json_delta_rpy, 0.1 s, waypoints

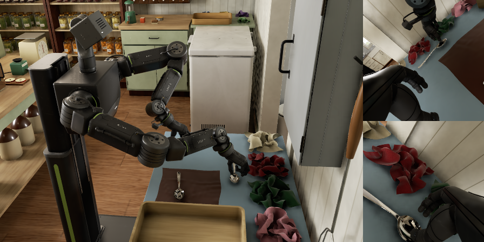R 648 -63 802, -3 0 -100, 100 2 -3, 30, tips 13 18 104, 20 61 105, 5 60 105, -8 34 55, -18 33 50. L 404 66 847, 9 0 -100, -100 0 -9, 45, tips 13 -10 104, 20 -68 105, 5 -68 105, -8 -34 56, -18 -33 50. Base. Camera 596 -1253 1675, -13 87 -47, 99 13 -3

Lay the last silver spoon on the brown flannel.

{"right": {"position": {"x": 0.2, "y": -0.9, "z": -6.0}, "thumb": {"thumb_x": 0.2, "thumb_y": -0.7, "thumb_z": -0.2}, "index": {"index_x": 0.0, "index_y": -0.1, "index_z": 0.0}, "middle": {"middle_x": -0.2, "middle_y": 0.4, "middle_z": -0.8}, "ring": {"ring_x": 0.0, "ring_y": 0.8, "ring_z": 0.0}, "little": {"little_x": 0.3, "little_y": -0.6, "little_z": 0.1}}, "left": {"position": {"x": -0.1, "y": -0.1, "z": -0.1}, "thumb": {"thumb_x": -0.1, "thumb_y": 0.2, "thumb_z": 0.0}, "index": {"index_x": 0.0, "index_y": 0.1, "index_z": 0.0}, "middle": {"middle_x": 0.0, "middle_y": 1.3, "middle_z": 0.0}, "ring": {"ring_x": 0.0, "ring_y": -0.1, "ring_z": 0.1}, "little": {"little_x": 0.2, "little_y": 0.1, "little_z": -0.1}}, "base": {"forward": 0.0, "left": -0.2, "turn_left": 0.0}}
